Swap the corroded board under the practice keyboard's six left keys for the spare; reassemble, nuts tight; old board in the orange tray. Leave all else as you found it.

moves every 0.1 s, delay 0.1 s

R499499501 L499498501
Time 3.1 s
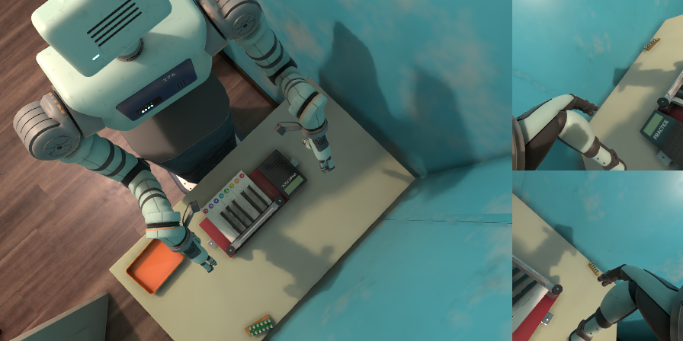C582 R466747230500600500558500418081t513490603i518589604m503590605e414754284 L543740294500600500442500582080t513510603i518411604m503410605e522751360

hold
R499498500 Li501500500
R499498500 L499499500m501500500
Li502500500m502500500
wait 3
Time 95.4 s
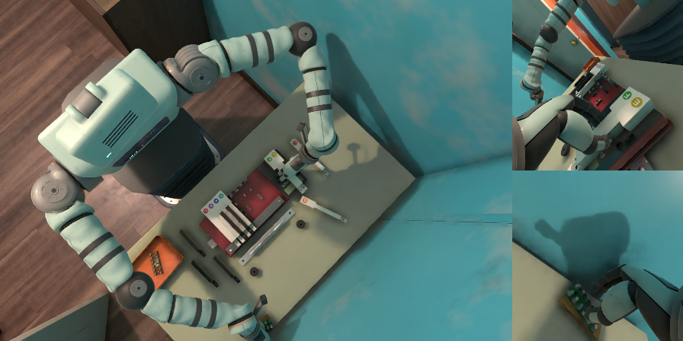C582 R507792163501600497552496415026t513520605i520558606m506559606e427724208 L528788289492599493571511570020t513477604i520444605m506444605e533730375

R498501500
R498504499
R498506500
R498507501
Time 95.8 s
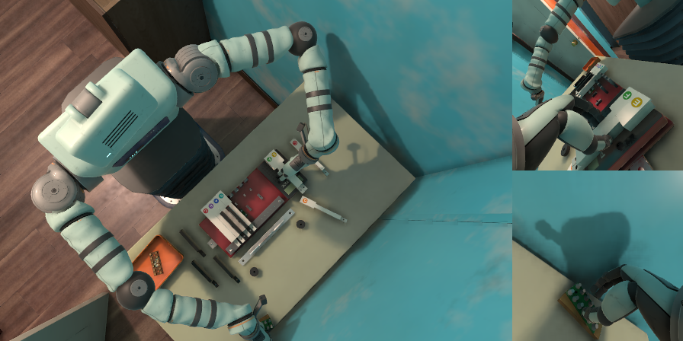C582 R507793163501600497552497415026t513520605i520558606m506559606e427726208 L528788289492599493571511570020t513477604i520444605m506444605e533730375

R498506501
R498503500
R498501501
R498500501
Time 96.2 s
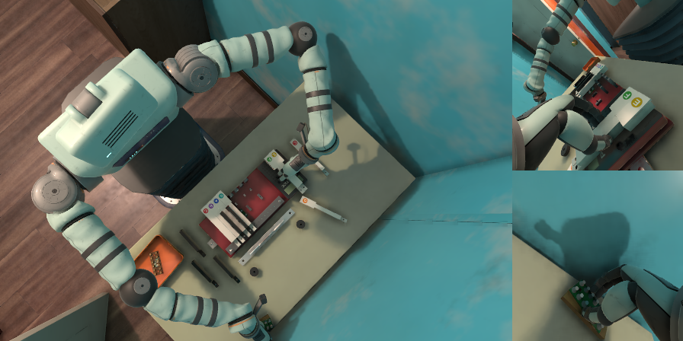C582 R507796163501600497552497415026t513520605i520558606m506559606e428728209 L528788289492599493571511570020t513477604i520444605m506444605e533730375

R498500501
hold
hold
Rt500505500i500494500m500494500
hold
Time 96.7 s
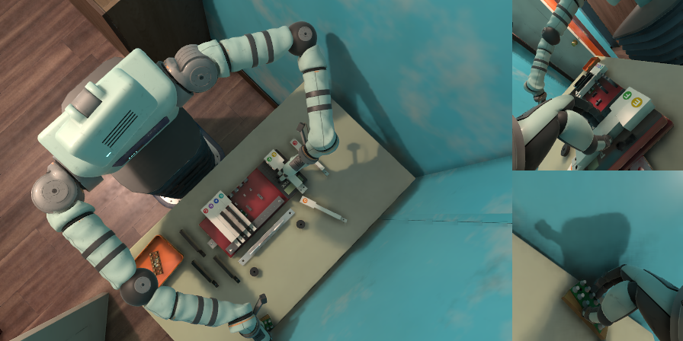C582 R507796163501600497552497415025t513521604i520558606m506558606e428728209 L528788289492599493571511570020t513477604i520444605m506444605e533730375

Rt500505500i500494500m500494500
Rt500501499i500497499m500498499
Rt500505498i499496498m500497498
Rt501508498i499495498m500496498
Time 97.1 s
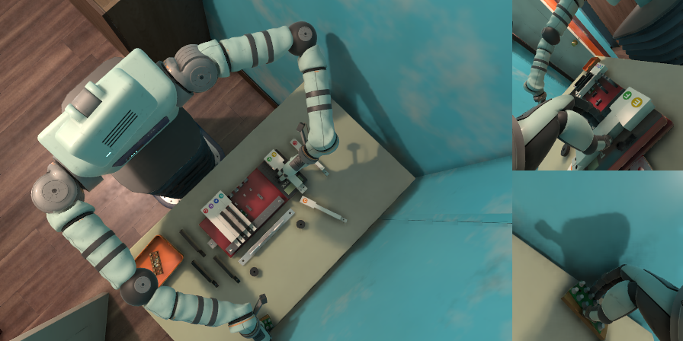C582 R507796163501600497552497415021t512521605i520555606m506555606e428728209 L528788289492599493571511570020t513477604i520444605m506444605e533730375

R497499501
R497497501
R498494501
R498492501
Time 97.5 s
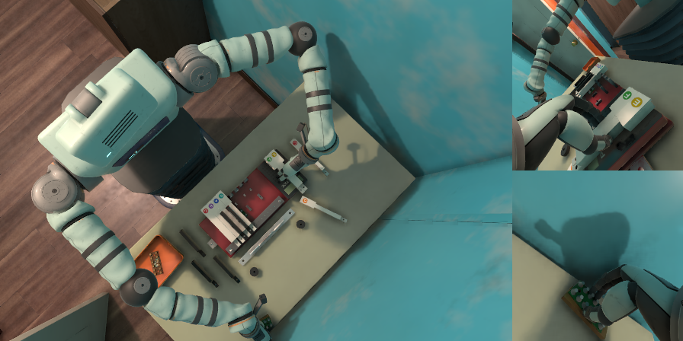C582 R507796163501600497552497415020t512522604i520554605m506555606e428727209 L528788289492599493571511570020t513477604i520444605m506444605e533730375

R498492501
R497493500
hold
R498497501
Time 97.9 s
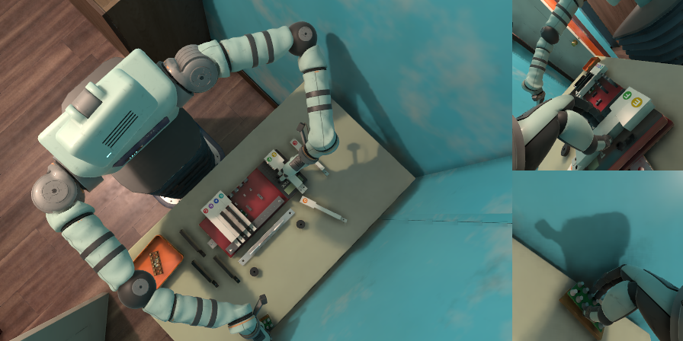C582 R507794163501600497552497415020t512522604i520554605m506555605e427726208 L528788289492599493571511570020t513477604i520444605m506444605e533730375

hold
hold
hold
R497491501
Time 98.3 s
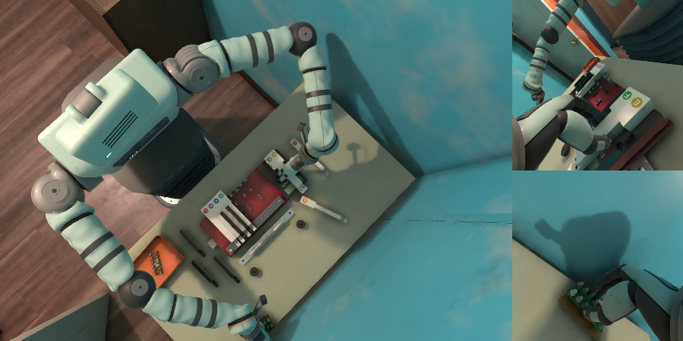C582 R507793163501600497552497415019t512522604i520554605m506554605e427726208 L528788289492599493571511570020t513477604i520444605m506444605e533730375

R497484503500499500500t501506499e500489499
R498480511500498500500
R497479521500497500500
R496481532501496500500
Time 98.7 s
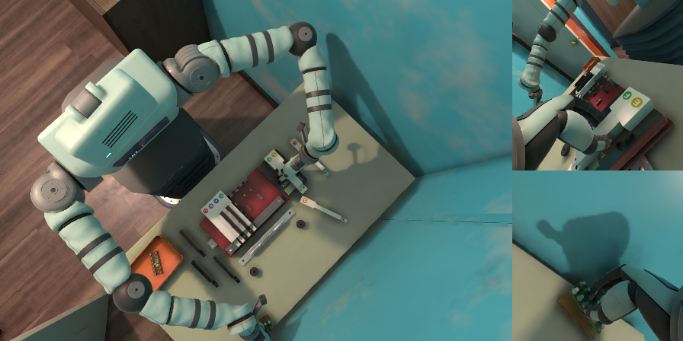C582 R507787166501600497554496416017t512524604i520553605m506552605e424718206 L528788289492599493571511570020t513477604i520444605m506444605e533730375

R496483541501496500500t501506498i500495499
R496486548501496500500
R496489552501497501500
R496492554501497501500i499496499e505482507
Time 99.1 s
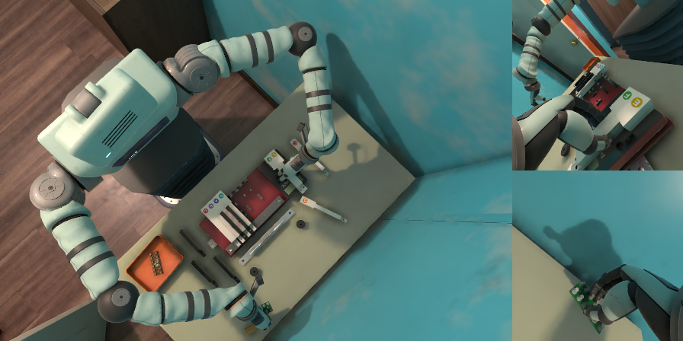C582 R506781181502600497559497419017t512524604i520553605m506552605e422710205 L528788289492599493571511570020t513477604i520444605m506444605e533730375

R496493554501496500500
R496495554501496500500
R497495555501496501500
R497496555501496501500
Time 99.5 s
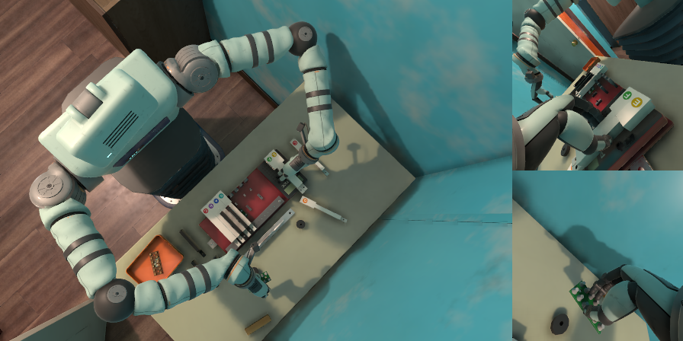C582 R505779208502600498563497423016t512524604i520553605m506552605e425701209 L528788289492599493571511570020t513477604i520444605m506444605e533730375

R496497554501496500500
R496498553501497500500e517492519
R496498553501497500500
R496499554501496500500
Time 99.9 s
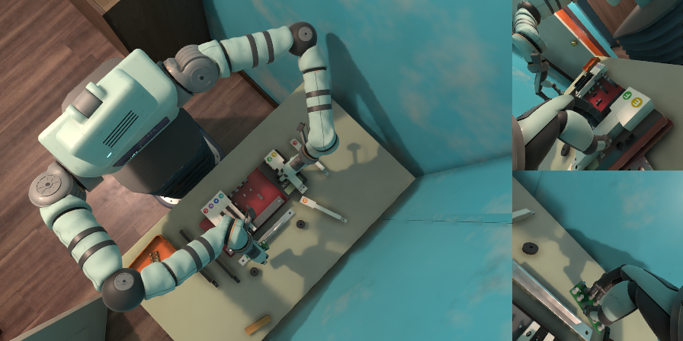C582 R504778231502600499567498426016t512524604i520553605m506552605e432697217 L528787289492599493571511570020t513477604i520444605m506444605e533730375

R496500552500496500500
R496503548500497501500
R497506543501497501500
R497510534501496500500 Lt502485495
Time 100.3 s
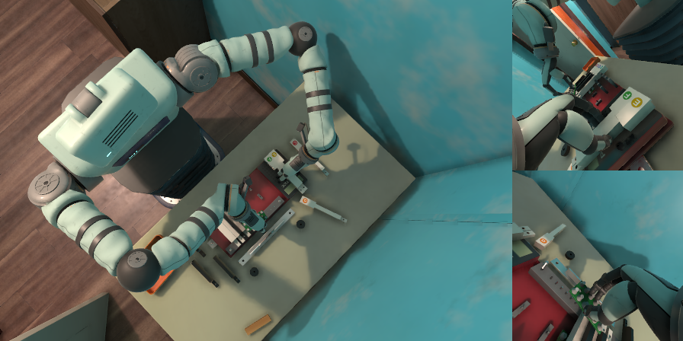C582 R503779251501600498571498429016t512524604i520553605m506552605e438696226 L528788289492599493571511570020t513477604i520444605m506444605e533730375

R497514526501496500500
R498517517501497500500
R498517509501497500500
R498511503
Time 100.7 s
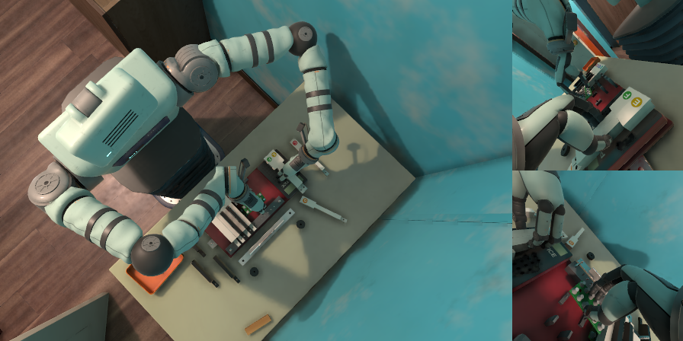C582 R502787264501600500575499434016t512524604i520553605m506552605e444702232 L528788289492599493571511570020t513477604i520444605m506444605e533730375

R499504501
R499500500500500499500
Lt501485496
hold
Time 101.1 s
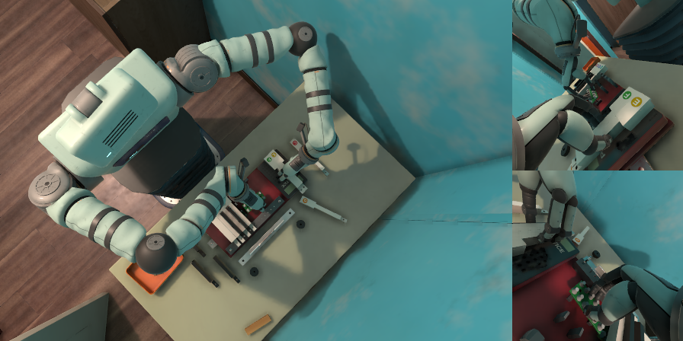C582 R502789264501600500575499434016t512524604i520553605m506552605e444703232 L528788289492599493571511570020t513477604i520444605m506444605e533730375

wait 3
R499498500
hold
R499498499t500506499i499495499
hold
R499499500
